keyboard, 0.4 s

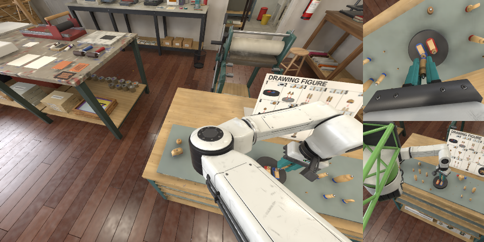R 398 486 161, 0 100 0, -89 0 46, 17. Base. Camera 1422, 0 79 62, 100 0 0

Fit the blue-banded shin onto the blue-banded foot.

> f14 w1 x17
